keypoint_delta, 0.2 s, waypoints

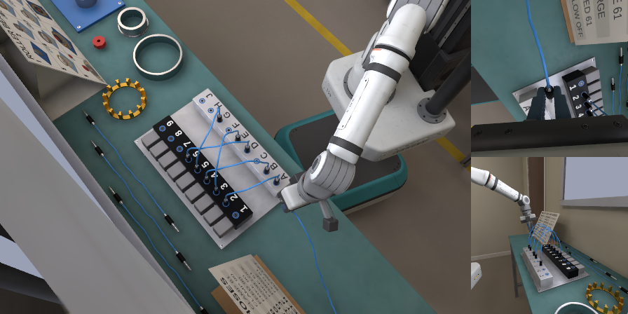R 151 1042 314, -24 97 -1, -88 -23 -41, 13. Base. Camera 1195, 2 92 39, 100 -2 0

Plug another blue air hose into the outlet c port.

R499481581499498457518503478 B500500500
